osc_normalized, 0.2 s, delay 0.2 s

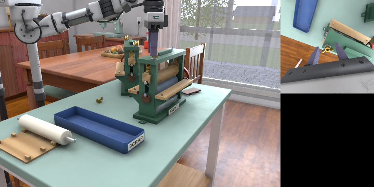R 804 -124 1107, 0 0 -100, -33 94 1, 51. Base. Camera 965 -887 1229, -24 91 -33, 97 26 1

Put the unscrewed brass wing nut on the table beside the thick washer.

[0.002, 0.000, -0.003, 0.000, 0.000, 0.000, 0.08, 0.000, 0.000, 0.000]
